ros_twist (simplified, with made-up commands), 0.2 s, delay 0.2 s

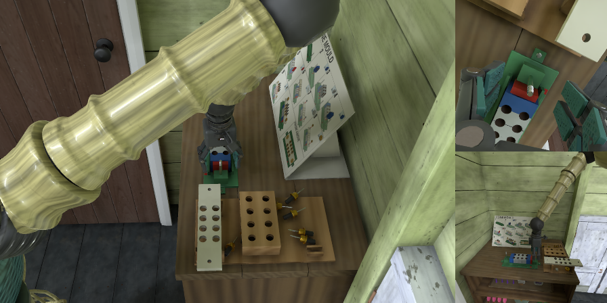R 599 -373 915, 1 0 -100, -49 87 -1, 78. Base. Camera -162 -662 1852, 63 22 -74, 33 -94 0

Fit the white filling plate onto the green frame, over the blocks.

twist: {linear: {x: -0.044, y: 0.007, z: 0.047}, angular: {x: 0.01, y: -0.01, z: 1.81}}
gripper: {position: 0.078}
cmd_vel: {linear: {x: 0.000, y: 0.000}, angular: {z: 0.00}}
